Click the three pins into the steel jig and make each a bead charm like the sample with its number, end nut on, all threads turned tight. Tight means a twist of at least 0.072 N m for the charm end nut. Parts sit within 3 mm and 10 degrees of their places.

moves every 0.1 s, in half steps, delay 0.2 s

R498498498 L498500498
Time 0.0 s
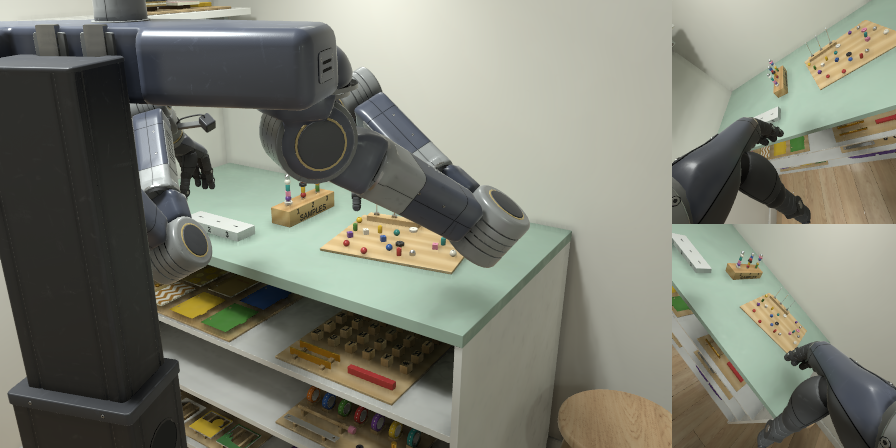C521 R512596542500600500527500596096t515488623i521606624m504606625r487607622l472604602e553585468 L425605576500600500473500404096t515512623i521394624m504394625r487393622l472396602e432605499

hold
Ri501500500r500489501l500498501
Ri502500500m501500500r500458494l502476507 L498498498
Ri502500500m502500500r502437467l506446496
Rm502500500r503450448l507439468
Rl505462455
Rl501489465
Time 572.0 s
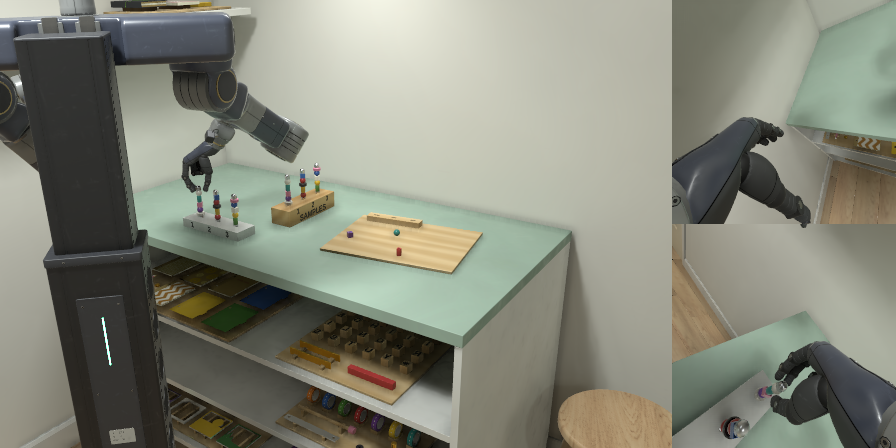C521 R398640697501600500401501510020t515530624i524564626m506564625r490540566l479539559e466590633 L319608662500600500518500402096t515512623i521394624m504394625r487393622l472396602e360608595

R498496498500426502500t500505500i500494500m500495500
R497496496500454500500t500503500i500499500m500499500
R499498496500482500500t500505499i499497499m500499499
Rt500509497i498496498m500497498r500500498l501501498
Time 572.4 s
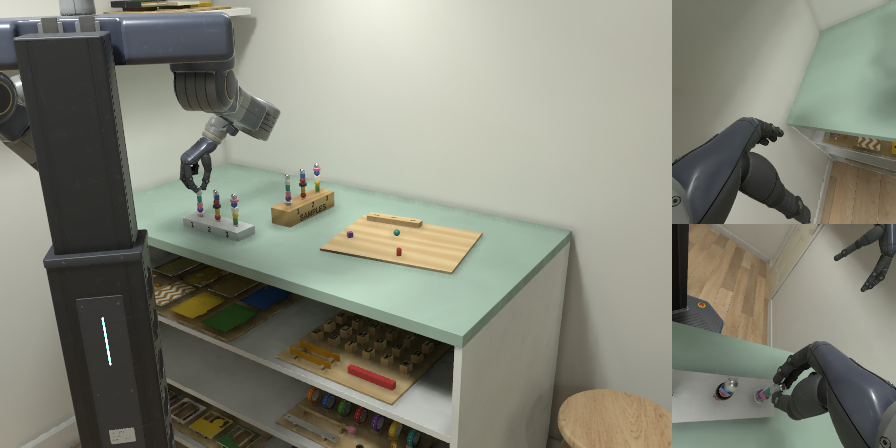C521 R398640697500600500416500446009t515534625i524558626m506559626r490540566l478539560e448579645 L319608662500600500518500402096t515512623i521394624m504394625r487393622l472396602e360609595

R502498498t501512495i498494497m500495497r500500497
Rm500494497l501500497
R500498498502520498500t501513495i499493497m500493497r500500497l501500497e525506492
R499498496502548498500r500500497
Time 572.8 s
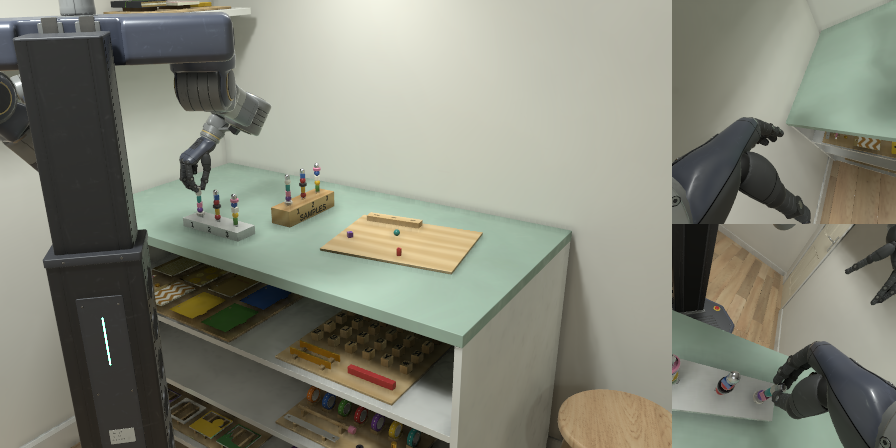C521 R398640697500600500421500439007t515536624i524558626m506559625r490540564l479540558e445578647 L319608662500600500518500402096t515512623i521394624m504394625r487393622l472396602e360609595

R501498494500576500500r500500497l500500498
R501498494500594500500r500500497l500500498e588552440
R499498494502600500500m499493497l500500498
R497500494502600500500r500501497l500501498
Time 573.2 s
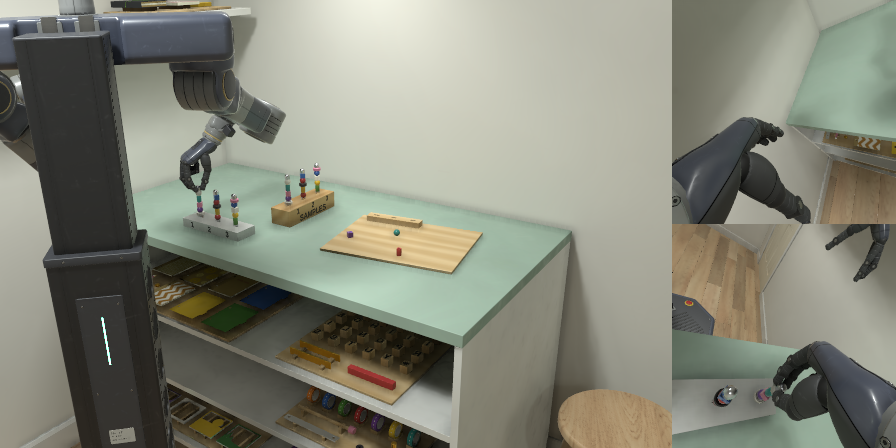C521 R398640697501600500405501469006t515536624i524557625m507559625r490540561l479539555e456584641 L319608662500600500518500402096t515512623i521394624m504394625r487393622l472396602e360608595

R495498495500598502500e527552439
R495498497500594502500
R496498499502592500500r499501499l500501499
R498498498502592500500
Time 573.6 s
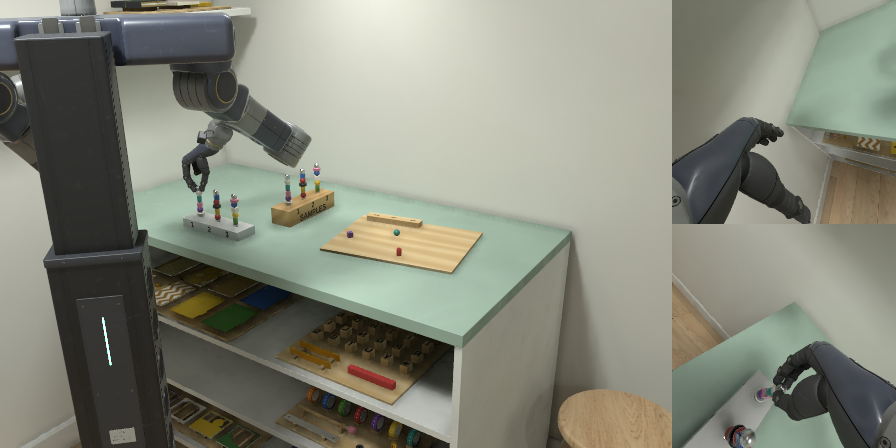C521 R398640696501600500410501543006t515536624i524556625m506558625r490540558l479540552e469595627 L319608662500600500518500402096t515512623i521394624m504394625r487393622l472396602e360608595

R498498498502592500500
R498498498500596500500r500502499l500501499
R498498498500602498500
R498500498500606498500e424504534
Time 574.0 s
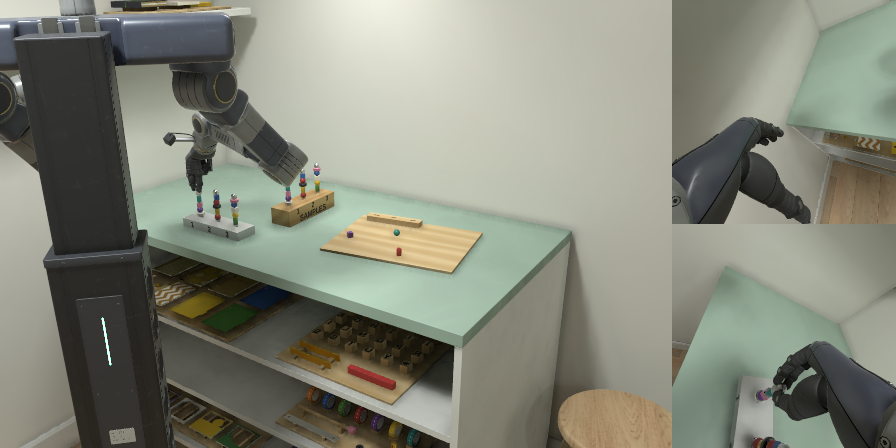C521 R397640696500600500459500591006t515536624i524556625m506559625r490541557l478541552e466603620 L319608662500600500518500402096t515512623i521394624m504394625r487393622l472396602e360608595

R498500500502606498500
R500498500499606496500
R500498498500602498500e410472550
R498498498500588498500
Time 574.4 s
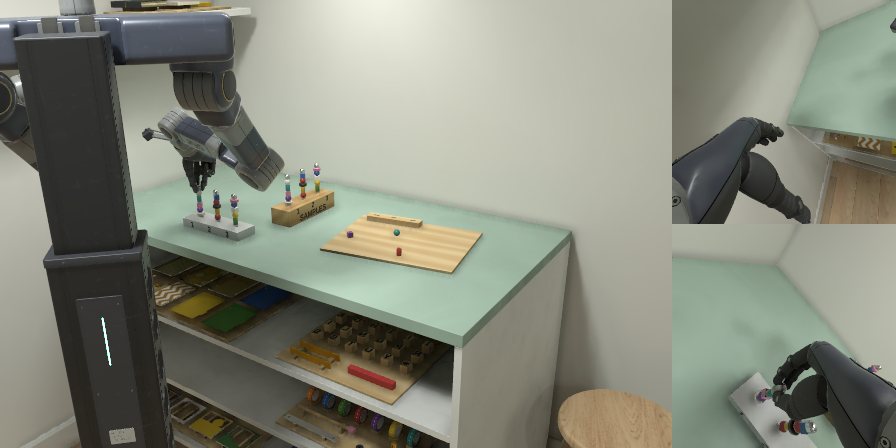C521 R397640697499600501536500593006t515536624i524556625m506559625r490543556l478542551e450605625 L319608662500600500518500402096t515512623i521394624m504394625r487393622l472396602e360608595

R500498498500570498500
R499498496500540498500
R499498496498514498500i499495499
hold
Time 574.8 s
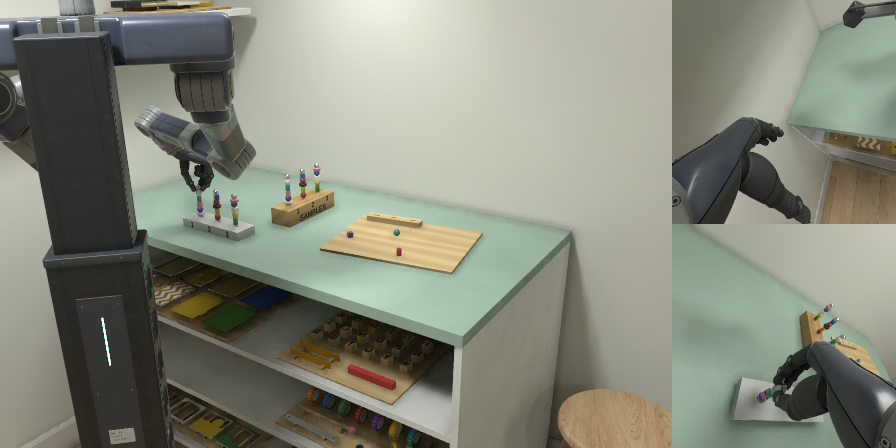C521 R397640697500600501586500551006t515536624i524556625m506559625r490543556l478542551e434600633 L319608662500600500518500402096t515512623i521394624m504394625r487393622l472396602e360609595

hold
Rt501509497i499496499m500494498
Rt500503499i500499499m500498499
Rt500499500i500501500m500501500
Rt500498500i500502500m500502500
Rt500497500i500504500m500503500
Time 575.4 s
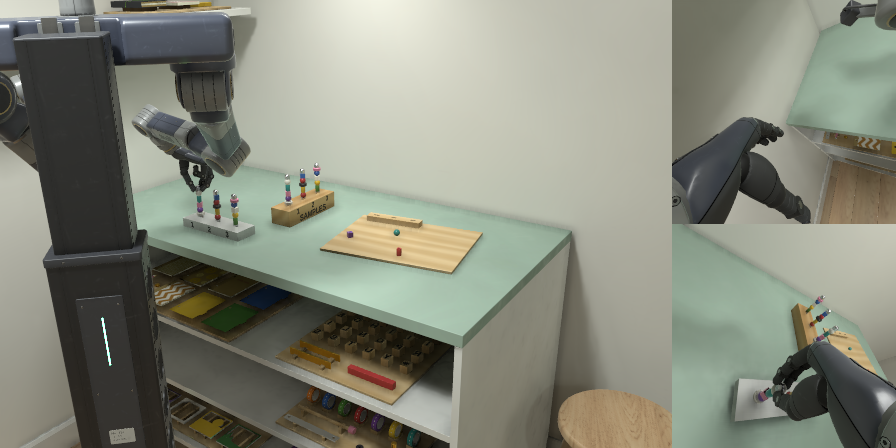C521 R397640697501600500589499546007t515535624i524556625m506559625r490543556l478542551e432599634 L319608662500600500518500402096t515512623i521394624m504394625r487393622l472396602e360609595

Rt500497500m500503500
Rt500498500
Ri500503500r500499502l500500502
Rt501499500r500498506l501498505
Ri499502500r500499504l501497505
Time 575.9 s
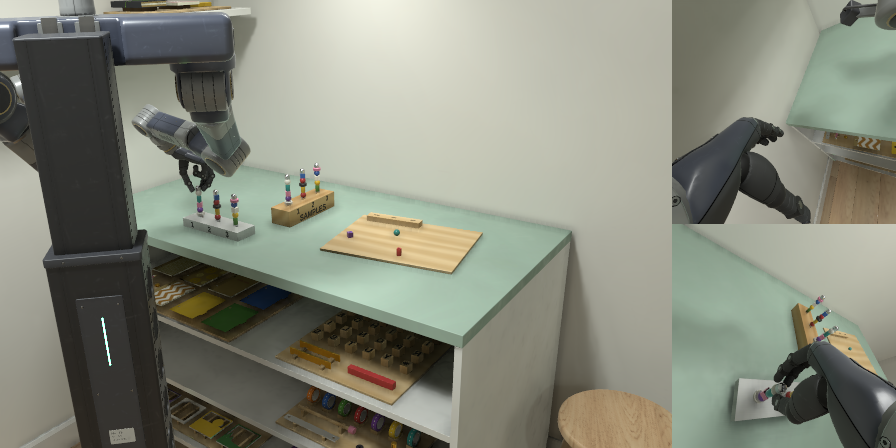C521 R397640697501600500589499546015t514532624i525561625m506563625r490543556l478542551e432599634 L319608662500600500518500402096t515512623i521394624m504394625r487393622l472396602e360609595

Rl501498505
Rr500498503l500500503
Rr500498504l500500502
R502498498502496500500t500498500i500502500m500502500l500500502
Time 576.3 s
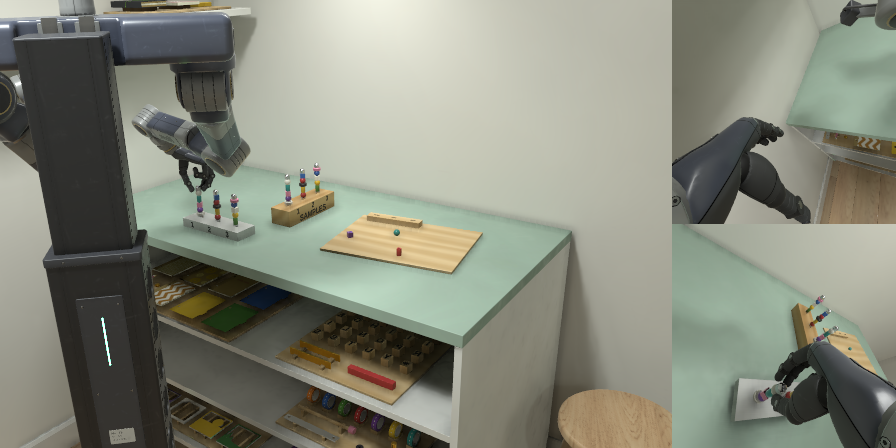C521 R397640697501600500589499546017t515531624i524563625m506563625r490541561l479539557e432599634 L319608662500600500518500402096t515512623i521394624m504394625r487393622l472396602e360609595

R502498498500472500500r500500502
R502498498500446500500m500501500
R503498495500422500500r500501501e571522473
R503498495500406500500
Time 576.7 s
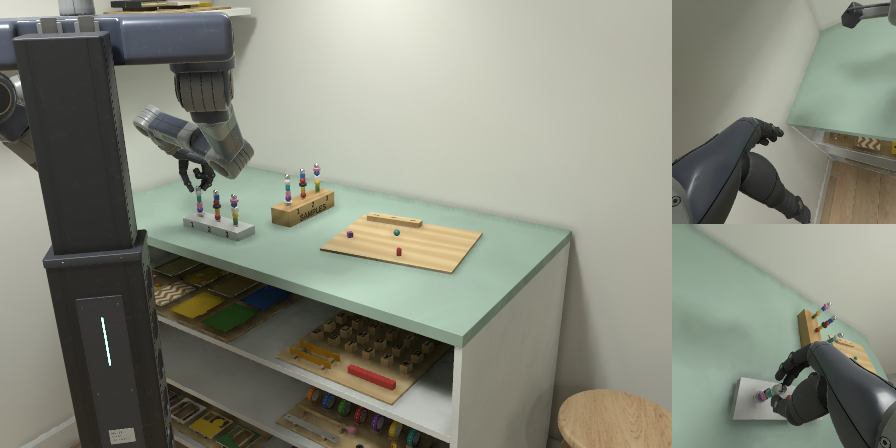C521 R397640697501600500581499559020t515530624i524565625m506565625r490539565l478539559e434600633 L319608662500600500518500402096t515512623i521394624m504394625r487393622l472396602e360609595

R503498495500402500500
R501498496498404500500e577510462
R500498498500414500500
R500498500500432502500
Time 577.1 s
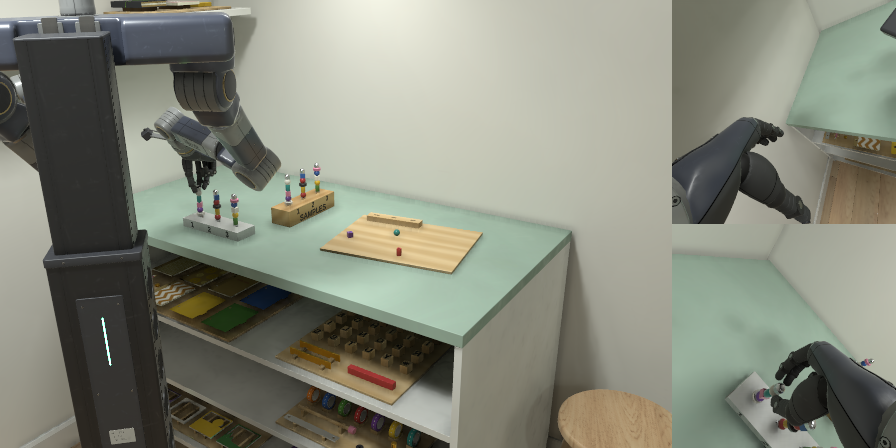C521 R397639697501600500524500597020t515529624i524565625m506565625r490540566l478540559e450606625 L319608662500600500518500402096t515512623i521394624m504394625r487393622l472396602e360608595

R500500498500462502500
hold
hold
R500498498t500503500i500496500m500496500
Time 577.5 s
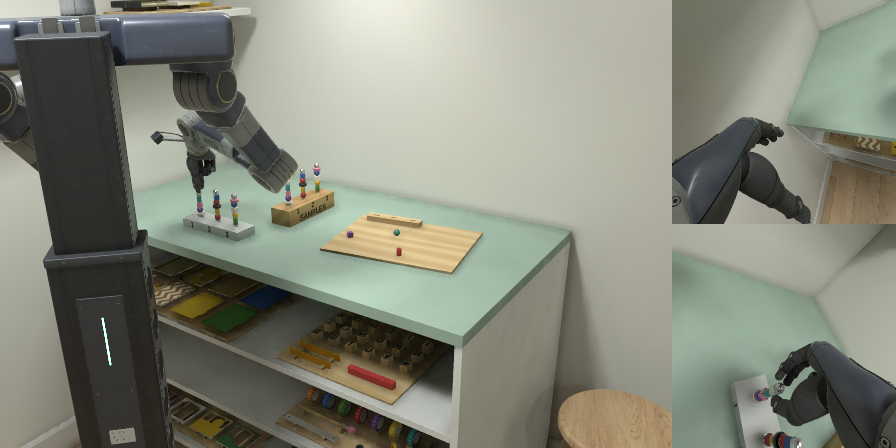C521 R398639697501600501483499598020t515529624i524565625m506565625r490540566l478540559e461606620 L319608662500600500518500402096t515512623i521394624m504394625r487393622l472396602e360608595

Rt500504500m500495500
Ri500495500m500495500
Rt500503500i500495500m500495500
Rt500503500i500495500m500495500
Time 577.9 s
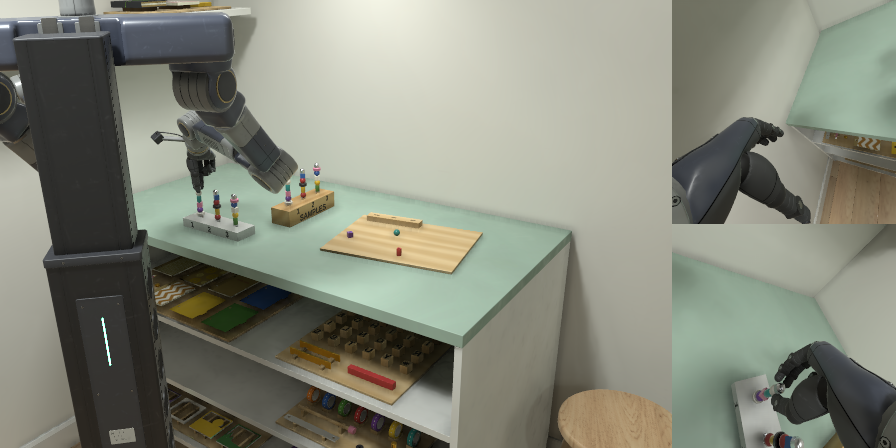C521 R398639697500600501483499599014t515532624i524562625m506561625r490540566l478540559e461606620 L319608662500600500518500402096t515512623i521394624m504394625r487393622l472396602e360609595

Ri500497500m500495500
Rm500498499
Rt501511496i499495498m500495497r500500498l501500499
Rt502516494i498492497m500494496r500500497l501500497
hold
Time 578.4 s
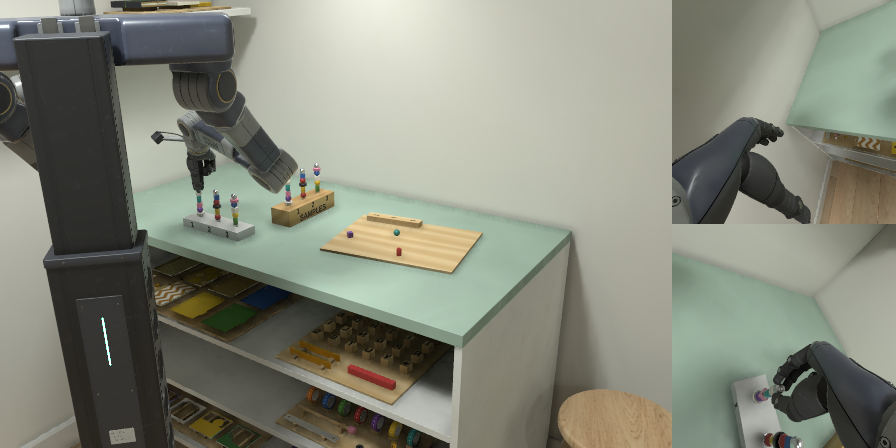C521 R398639697500600501483500599007t515535624i524558626m506556625r490540565l479540559e461606620 L319608662500600500518500402096t515512623i521394624m504394625r487393622l472396602e360609595

Ri498491497m499493497r500500497l501500497
Rr500500497
Rl500500498
Rm500495498r500500497l500500498
hold
Rr500501497l500501498
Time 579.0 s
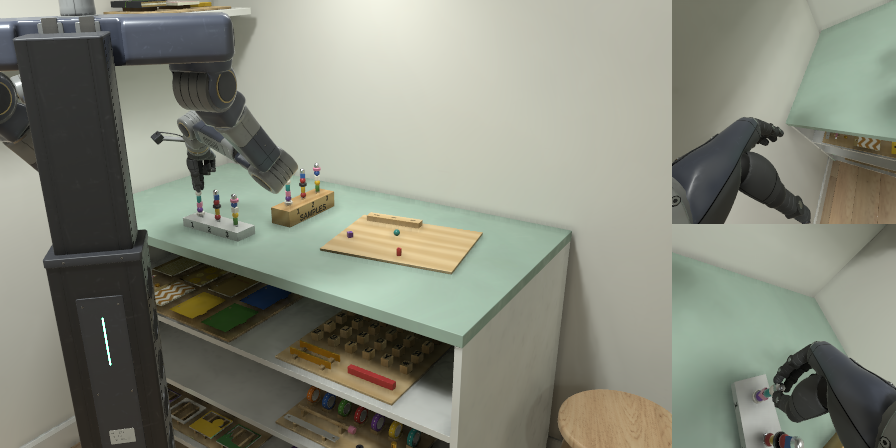C521 R398640697500600501483499599005t515536623i524558626m506554624r490540560l479540554e461606620 L319608662500600500518500402096t515512623i521394624m504394625r487393622l472396602e360609595

hold
Rt501511497i499493498m500496499
Rt500504499i500497499m500499499r500500501l500499500
Rt500499500i500501500m500501500r500499501l500499501
Rt500498500i499502500m500502500r500499501
Rt500497500i499503500m500503500
Rt500496500i500504500m500504500
Rt500496500i500505500m500509500r500500502l500500502
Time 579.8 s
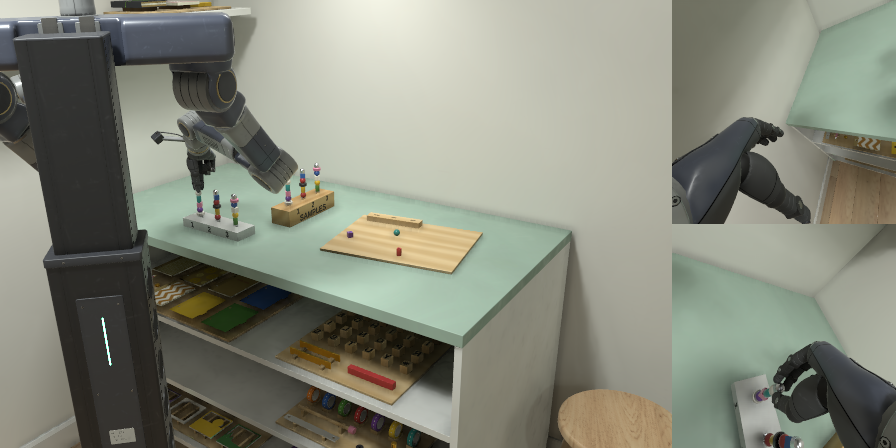C521 R398639697500600501483499599009t515534624i524560626m506556625r491540558l478540553e461606620 L319608662500600500518500402096t515512623i521394624m504394625r487393622l472396602e360609595

Rt500498500m500507500r500501505
Rm500504500l500501504
Rr500500504l500500503
Rt500499500
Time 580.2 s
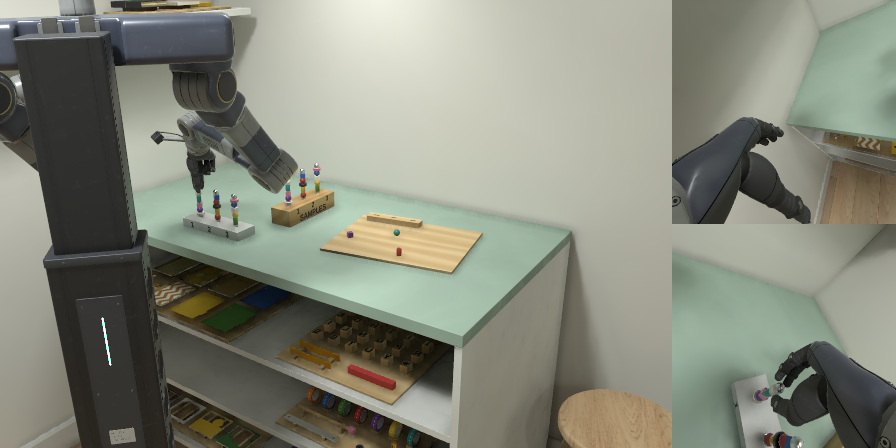C521 R398639697500600501483500599020t515530624i524565626m506564625r491540561l478540555e461606620 L319608662500600500518500402096t515512623i521394624m504394625r487393622l472396602e360609595

R497498496i500499499r500500502l500500501
Rt500503500i500494499m500497500r499500502l501499502
R497500496t500503501i500494500m500496501
R497500496m500496500r500500501
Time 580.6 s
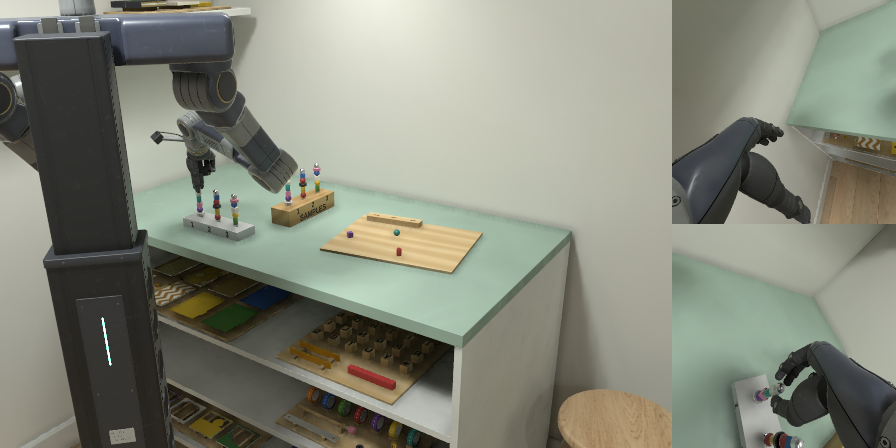C521 R397639697500600501483500599020t515529624i524564625m506565625r491540565l478540558e461606620 L319608662500600500518500402096t515512623i521394624m504394625r487393622l472396602e360609595

Rt500503500i500495500m500495500
Rt500505500i500494500m500494500
Rt500505500i500494500
Rt500501499i500499499m500499499
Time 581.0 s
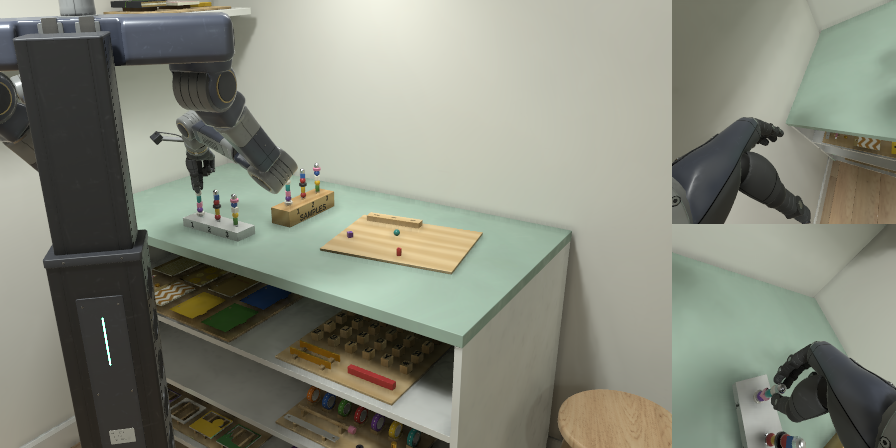C521 R397640696500600501483500599011t515533624i524558626m506559625r490540566l479539559e461606620 L319608662500600500518500402096t515512623i521394624m504394625r487393622l472396602e360609595

Rt501510497i499496498m500496497r500500498l500500499
Rt502518493i498493496m500492495r500500497l500500497
Rt502523491i497490496m499489495l501500497
Rt502521491r500500497
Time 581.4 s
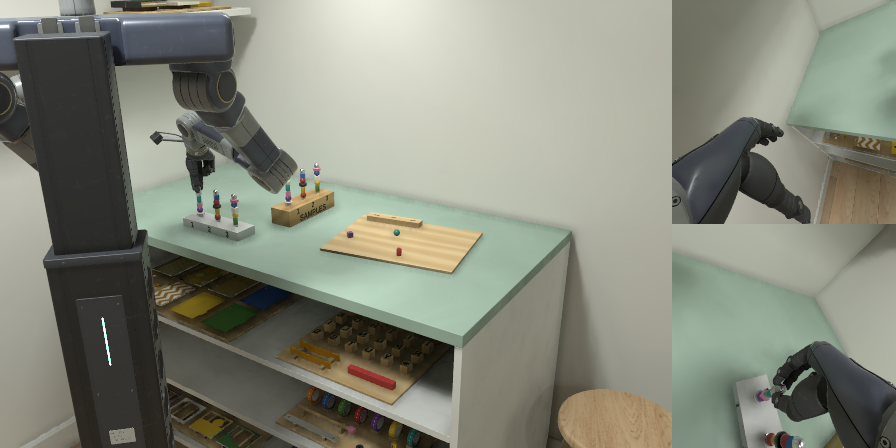C521 R397640696500600500483500599007t515535624i524556625m506558625r490540565l479539559e461606620 L319608662500600500518500402096t515512623i521394624m504394625r487393622l472396602e360609595

Ri498490496m499489495r500500497l501501497
Rt501513495i499492497m500491496
Rr500500497l500500498
Rr500500497l500500498
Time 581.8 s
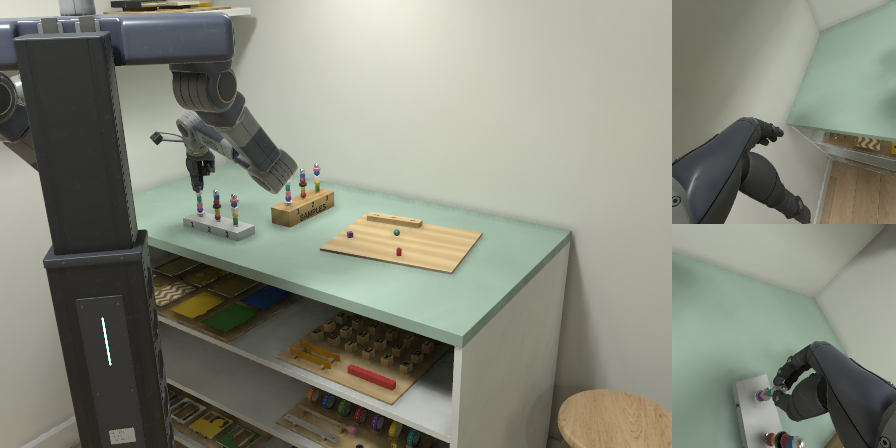C521 R397640696500600501483500599005t516537623i523555625m505558625r491540561l479539555e461606620 L319608662500600500518500402096t515512623i521394624m504394625r487393622l472396602e360609595

Ri498493498l500500498
hold
Rt500514496r499501498l500501499
hold
hold
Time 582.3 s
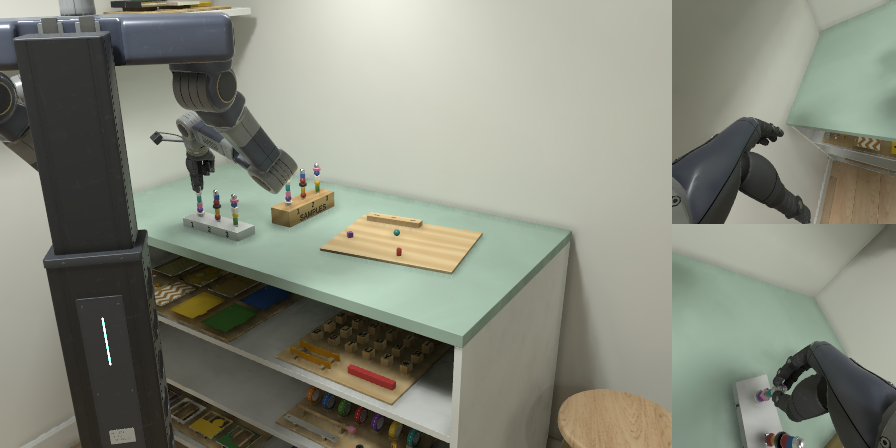C521 R397640696500600501483499599006t516536624i523555625m506558625r490540558l479540552e461606620 L319608662500600500518500402096t515512623i521394624m504394625r487393622l472396602e360609595

R499496496r500502499l500501499
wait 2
Rt500511496i499495498m500494497
Rt500504499i500498499m500498499
Rt500499500i500501500m500501500r500499500
Rt500498500i500502500m500502500
Rt500497500i500503500m500503500
Rt500496500i500504500m500504500
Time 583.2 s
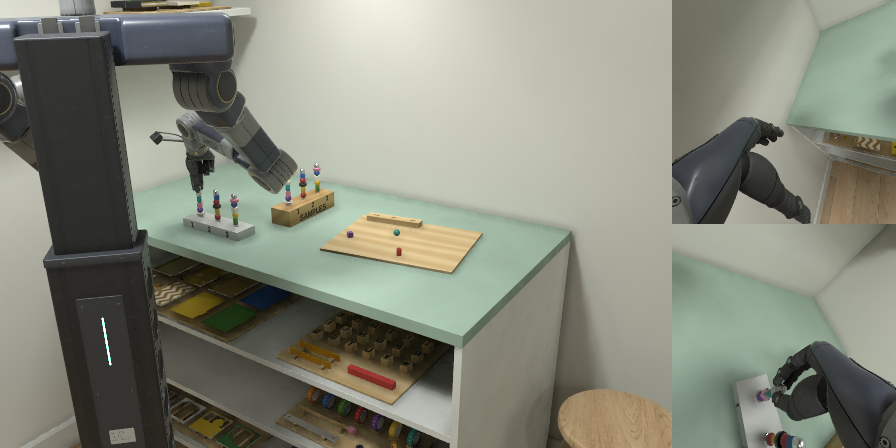C521 R397639696500600501483499599009t515534624i524556626m506559625r490542556l478541551e461606620 L319608662500600500518500402096t515512623i521394624m504394625r487393622l472396602e360609595

Rt500495500i500508500m500505500r500499502l501498502
Rt500497500i500506500m500503500r500499506l500498505
Rr500499505l500499504
Rl500500503
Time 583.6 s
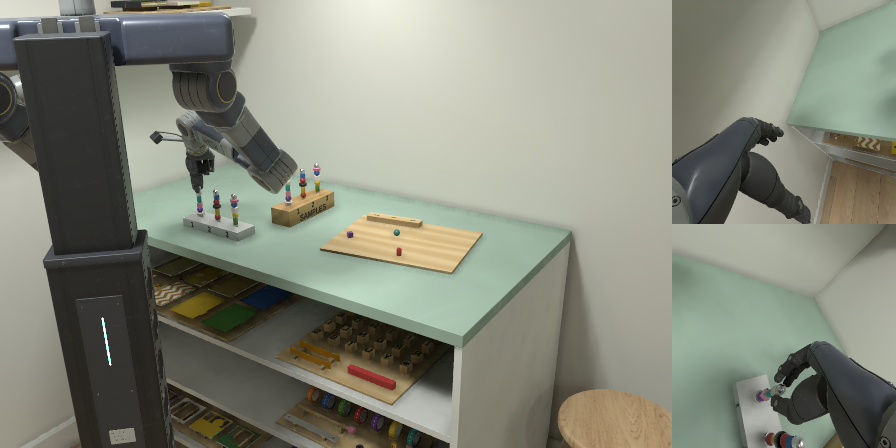C521 R397639696500600501483499599019t515529624i524562625m506564625r490541558l479540552e461606620 L319608662500600500518500402096t515512623i521394624m504394625r487393622l472396602e360609595

Rr500500502
R502500498r500500502l500500502
R503500495t500505500i500496500m501496500r500500504l501500504
Ri500495500m501495500
Rt500505500i500495500m500495500
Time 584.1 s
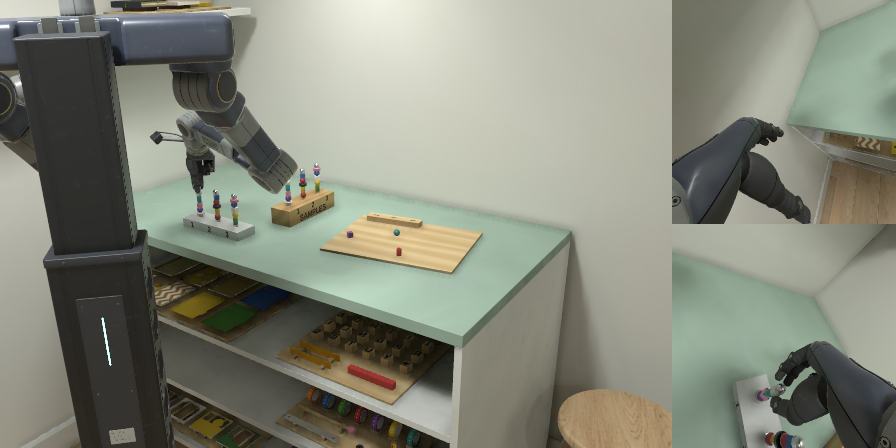C521 R397639696500600501483500599021t515529624i524564625m506565625r490540563l478539556e461606620 L319608662500600500518500402096t515512623i521394624m504394625r487393622l472396602e360609595

Rt500505500i500494500m500494500
R500498498t500504500i500494500m500499500
Rt500501499i500499499m500499499
Rt501509497i499496498m499495497r500500499l500500499
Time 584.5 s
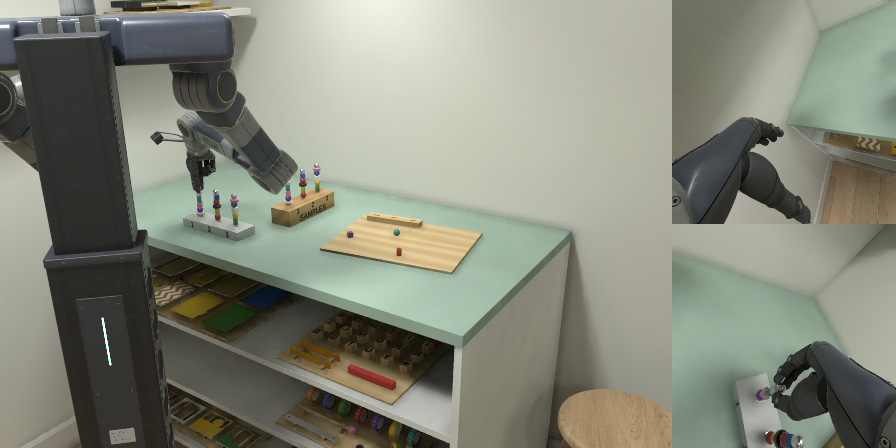C521 R398639696500600501483499599009t515534625i524558626m507559626r490540566l479539560e461606620 L319608662500600500518500402096t515512623i521394624m504394625r487393622l472396602e360609595

Rt502517494i498493497m499491496r500500497l500500497
hold
Rt501515495r500500497l501500497
Rr500500497l501500498
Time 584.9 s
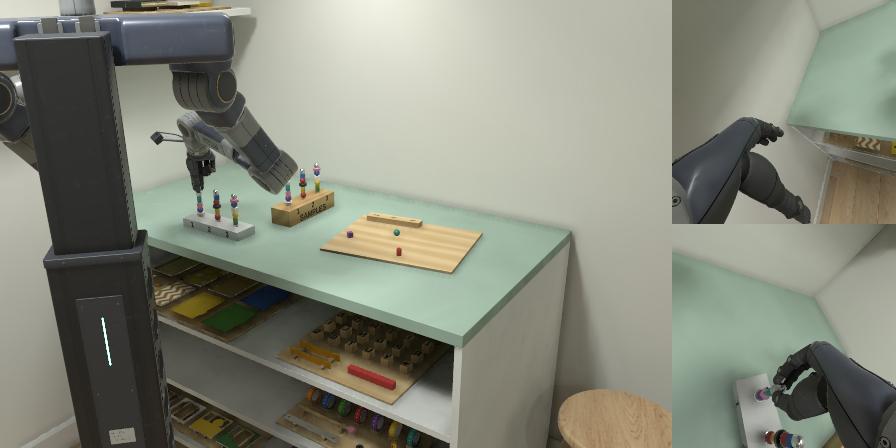C521 R398640696500600500483500599006t516536624i524557625m506558625r490540564l479540558e461606620 L319608662500600500518500402096t515512623i521394624m504394625r487393622l472396602e360609595

Rr500500497l501500498
Rr500500497l500500498
hold
Rr500501497l500500498
R500498498500504500500
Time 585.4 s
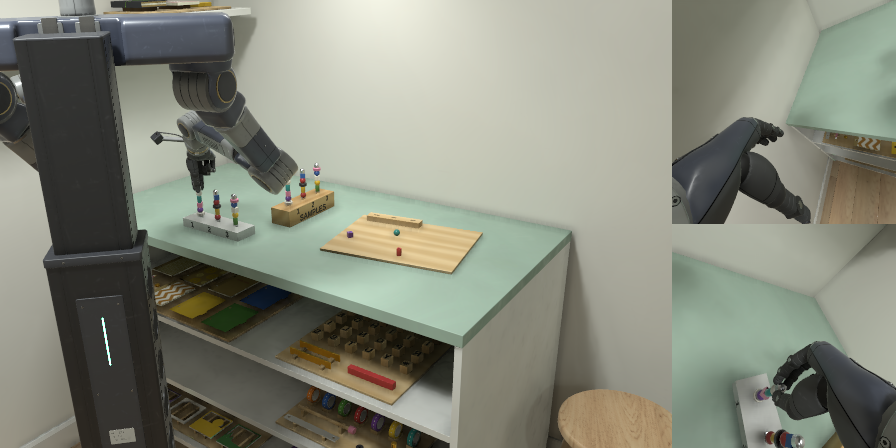C521 R398640696500600501483500599006t515537624i524557625m506558625r491540560l479540554e461606620 L319608662500600500518500402096t515512623i521394624m504394625r487393622l472396602e360609595

R500498498500526500500e486496512
R500498498498552500500r499501499l500501499
R498498498498562500500
R496498499500564500500
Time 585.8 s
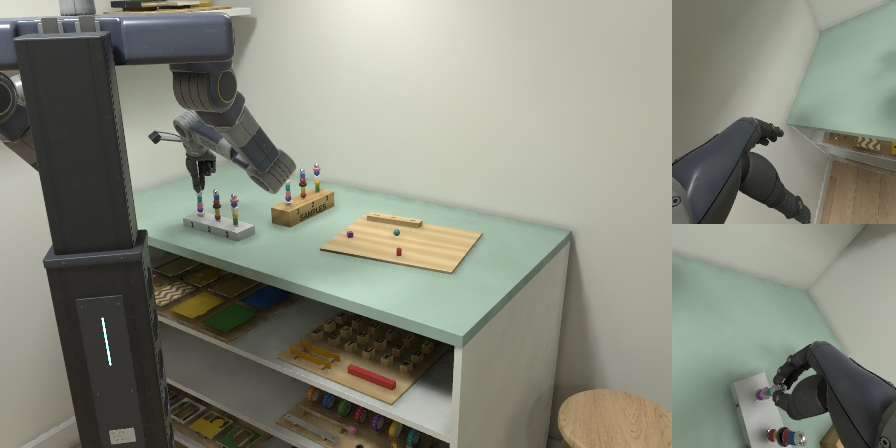C521 R398640696500600500497500600006t515537624i524557625m506558625r491541558l479540553e460606620 L319608662500600500518500402096t515512623i521394624m504394625r487393622l472396602e360608595

R498498498502564498500t503516494i498492497m500491496r500501499l500501499
R498498498500562498500t504518493i498491496m500489495e450484534
R498498498500562500500t504520492i498490496r500501499
R500498500500564500500r500501499
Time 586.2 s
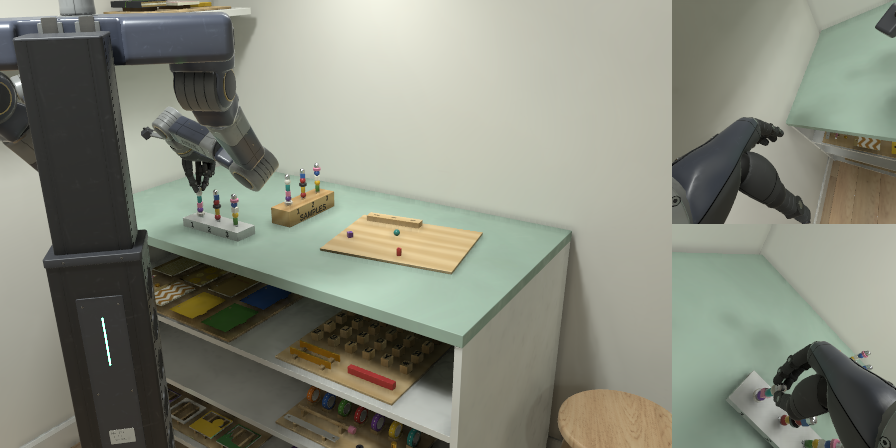C521 R397640696500600500545500589006t514537624i524557625m506558625r490542557l478541552e449606625 L319608662500600500518500402096t515512623i521394624m504394625r487393622l472396602e360608595

R500498498500564498500
R500498498500558498500
R498498498500536500500
hold
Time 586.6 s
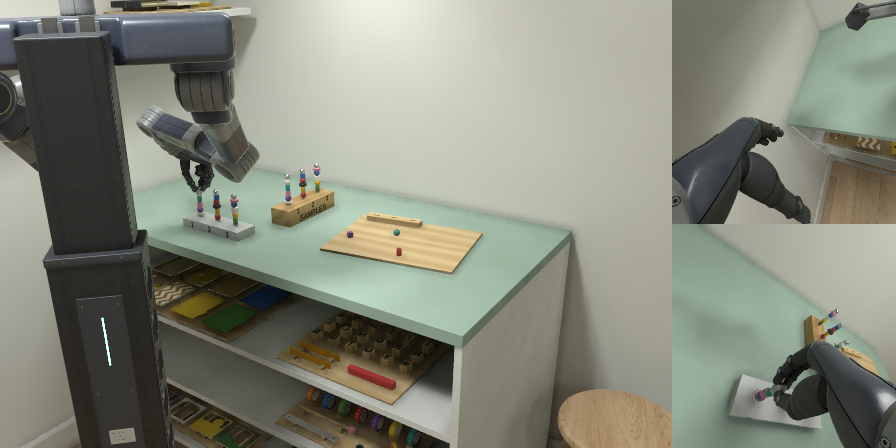C521 R397640696500600500581500558005t514537624i524556625m507558625r490543556l478541551e437602632 L319608662500600500518500402096t515512623i521394624m504394625r487393622l472396602e360609595

hold
Rt505520492m499488495
hold
hold
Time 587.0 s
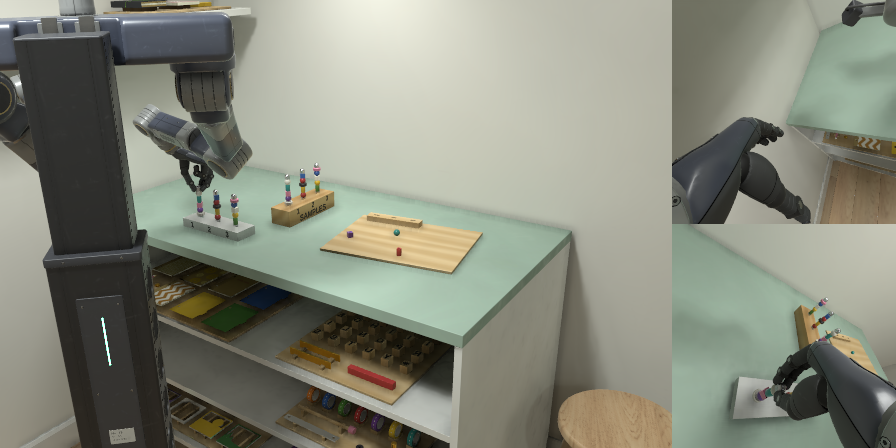C521 R397640696500600500587500550005t514537624i524556625m507558625r490543556l478541551e433600633 L319608662500600500518500402096t515512623i521394624m504394625r487393622l472396602e360609595

R502498498
R502500500
hold
hold
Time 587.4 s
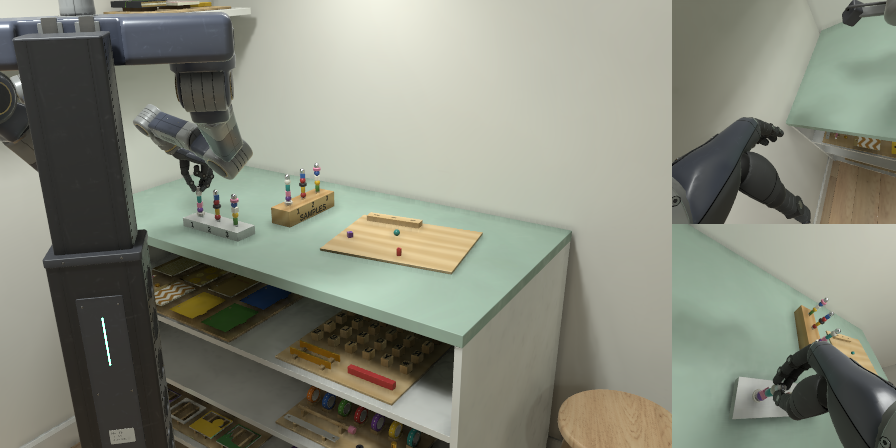C521 R397640697500600500587500550005t515537624i524556625m506558625r490543556l478541551e433600633 L319608662500600500518500402096t515512623i521394624m504394625r487393622l472396602e360609595

Rt503516494i498492497m500491496
Rt501505498i499497499m500497499
Rt500499500i500501500m500501500
Rt500498500i500502500m500502500
Rt500498500i500504500m500503500
Rt500497500i500504500m500504500
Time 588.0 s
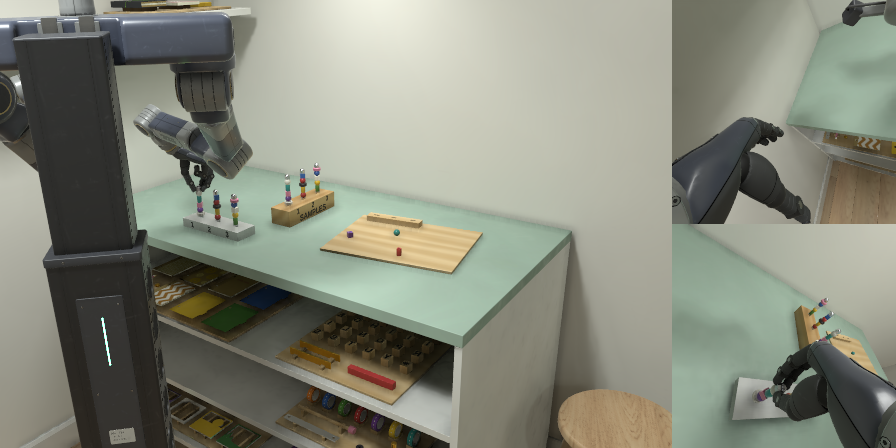C521 R397640697500600499587500550007t514536624i524557625m506558626r490543556l478541551e433600633 L319608662500600500518500402096t515512623i521394624m504394625r487393622l472396602e360608595

hold
Rr500499502l500499501
Rt501499500i500501500r500498506l500499504
Rt501499500r500499505l500499503
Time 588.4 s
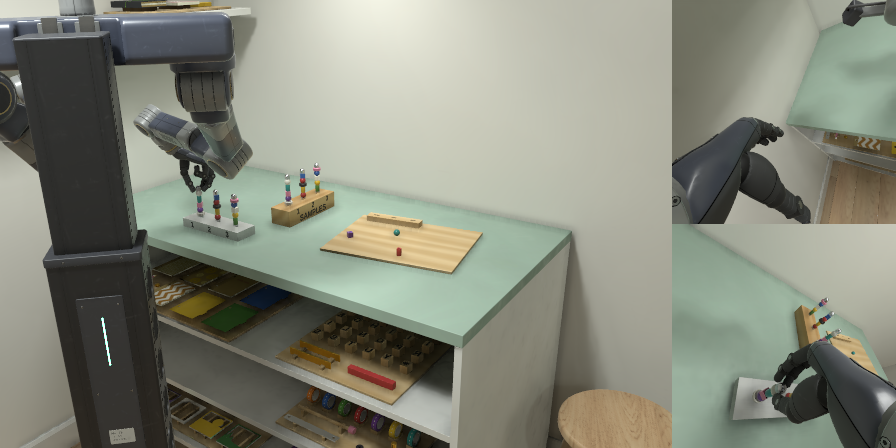C521 R397640697500600499587500550015t514532624i524561625m506563626r490543556l478541551e433600633 L319608662500600500518500402096t515512623i521394624m504394625r487393622l472396602e360608595

Rr500499503l501499505
Ri499501500r500500502l501499504
Rr500500502l501499504
R500498498500496500500t500498500i500502500m500502499r500500502l500500502
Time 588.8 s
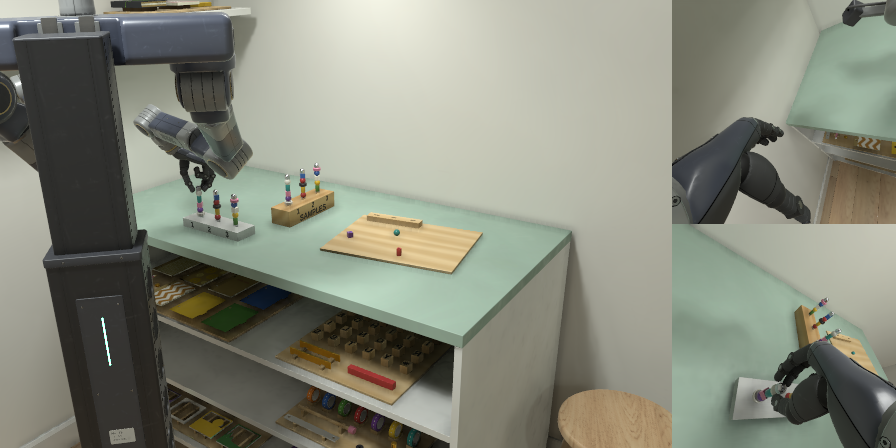C521 R397640697500600499587500550017t515531624i524562625m506563626r490541561l478540555e433600633 L319608662500600500518500402096t515512623i521394624m504394625r487393622l472396602e360608595

R501496496500478500500r500500502l500500502e524504496
R501496496500454500500m500501500r500500502l500500501
R502498498500434500500r500500502
R504500497500422500500
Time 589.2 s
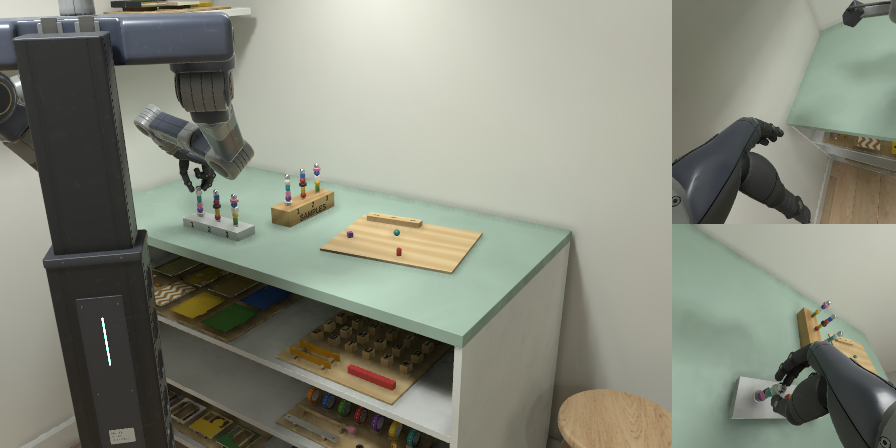C521 R397640697500600499583500556020t515530624i524564625m506565625r490541564l479539559e435601633 L319609662500600500518500402096t515512623i521394624m504394625r487393622l472396602e360609595

R504500497500416502500e574516465
R502498498500414502500
R502498498500416500500
R500500498500418500500e557498475
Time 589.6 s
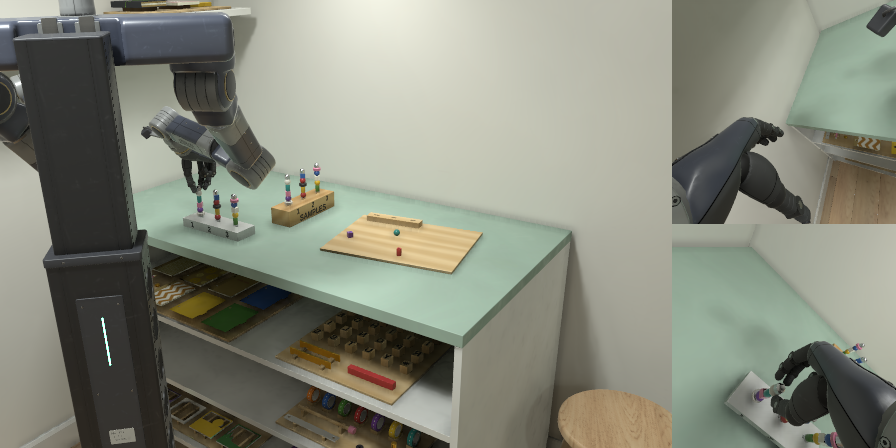C521 R398640697500600499539501592020t515529624i524564625m506565625r490541565l479539560e449605626 L319608662500600500518500402096t515512623i521394624m504394625r487393622l472396602e360608595

R500498498500428502500
R502496500500444502500
R500498500500468502500
hold
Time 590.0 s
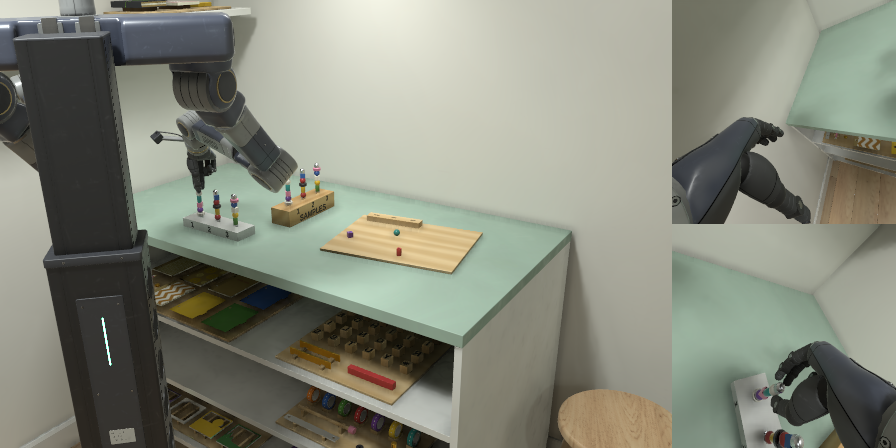C521 R398640696501600500480501598020t515529624i524564625m506565625r490541565l479539560e462605620 L319608662500600500518500402096t515512623i521394624m504394625r487393622l472396602e360609595

hold
Rt500503500i500497500m500496500
Rt500504500i500496500m500495500
Ri500496500m500495500
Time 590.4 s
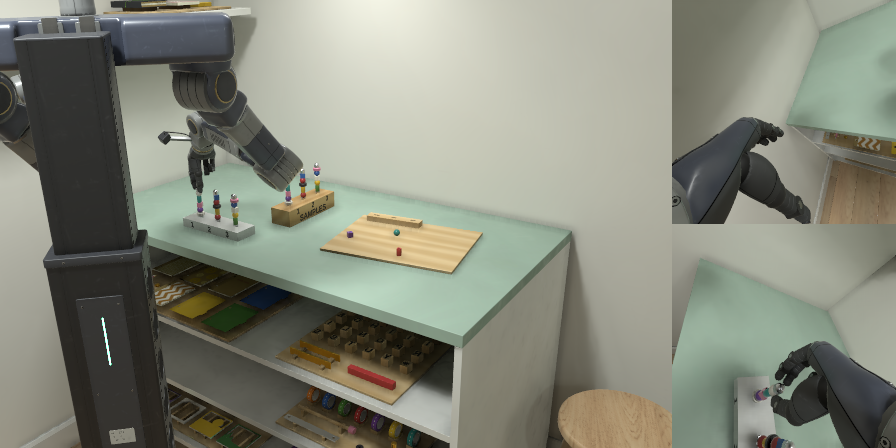C521 R398639697500600500466500594020t515529624i524564625m506565625r490541565l479539560e464604620 L319608662500600500518500402096t515512623i521394624m504394625r487393622l472396602e360609595

Rt500503500i500496500m500495500
Rt500503500i500496500m500495500
Rt500503500i500495500m500495500
Rt500499500i499500500m500497500
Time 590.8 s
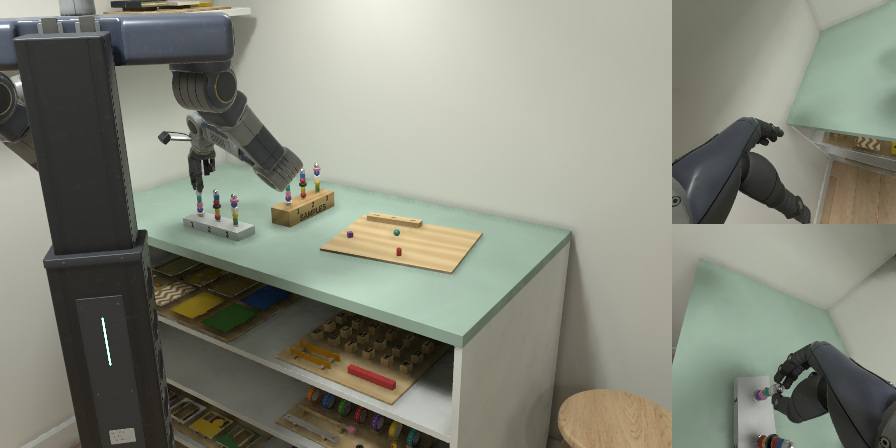C521 R398639697500600500466500594011t515533624i524560625m506559625r490541565l479539560e464604620 L319608662500600500518500402096t515512623i521394624m504394625r487393622l472396602e360609595

Rt501509497i498496498m500496497r500500499l500500499
Rt502520492i498491496m499492495r500500497l500500497
Rt503524491i498489496m499491495l501500497
Ri498488496r500500497
Ri497486495r500500497l501501498
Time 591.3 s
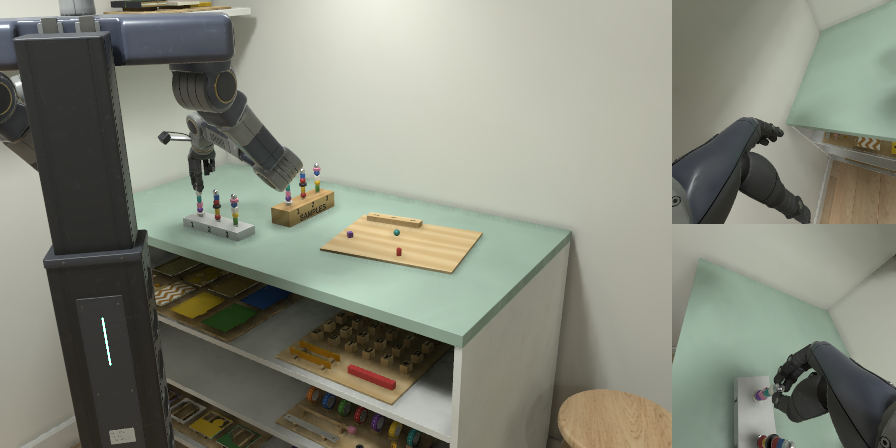C521 R398640697500600500466500594006t515535624i524558625m506554624r490541564l478539558e464604620 L319608662500600500518500402096t515512623i521394624m504394625r487393622l472396602e360609595

Rt502521491i496483493l501500498
Rt502522491i496481493m500497499r500500497l500500498
Ri496480492m500501502l500500498
Rr500501497l500500498
